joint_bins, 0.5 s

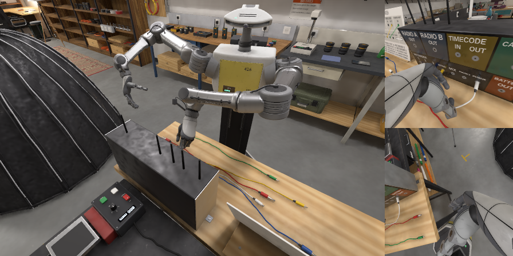R joints 88 138 -118 105 -42 63 -146, 304 -531 1021, 4 88 -47, 48 -42 -77, 104, tips 9 -10 133, 25 112 135, 7 113 135, -11 113 131. L joints 97 15 -80 96 -123 86 -37, 522 -195 954, 11 -43 -90, -87 -48 12, 13, tips 16 -30 122, 18 -72 124, 7 -47 80, -11 -43 72. Torso joints 684. Base. Camera 1075 111 1576, -71 -29 -64, -36 93 -3

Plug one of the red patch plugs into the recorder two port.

128 128 128 128 128 128 128 255 128 128 128 128 128 128 128 128 128 128 128 128 129 128 123 142 113 92 89 32 128 128 128 128 128 128 128 128 128 128 128 128 128 128 128 128
